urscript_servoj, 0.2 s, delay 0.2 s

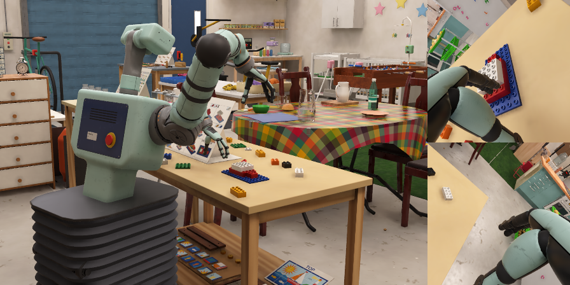R joints 50 147 -5 131 141 -79 87, 372 -311 342, 0 0 -100, 91 -42 0, 81, tips 13 -10 103, 18 89 104, 3 90 105. L joints 81 45 -60 91 112 -69 -9, 547 26 72, 4 -1 -100, -11 99 -1, 81, tips 13 11 103, 18 -87 105, 3 -90 106. Torso joints 159. Base. Camera -1006 -1324 563, 74 64 -21, 66 -75 0
servoj([0.8750, 2.5598, -0.0958, 2.2860, 2.4613, -1.3761, 1.5208]) # right
rq_move(0) # right
set_thumb([0.013, -0.010, 0.103]) # right
set_index([0.018, 0.089, 0.104]) # right
set_middle([0.003, 0.090, 0.105]) # right
servoj([1.4134, 0.7937, -1.0490, 1.5943, 1.9595, -1.2047, -0.1550]) # left
rq_move(0) # left
set_thumb([0.013, 0.011, 0.103]) # left
set_index([0.018, -0.087, 0.105]) # left
set_middle([0.003, -0.090, 0.106]) # left
set_torso([0.159])
set_base([0.000, 0.000, 0.0000])

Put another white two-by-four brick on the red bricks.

servoj([0.8728, 2.5603, -0.0947, 2.2862, 2.4599, -1.3756, 1.5215]) # right
servoj([1.2808, 1.0866, -1.0098, 1.7872, 1.8459, -1.0896, 0.0366]) # left
set_index([0.017, -0.089, 0.104]) # left
set_middle([0.003, -0.090, 0.105]) # left
set_base([0.000, 0.000, 0.0001])
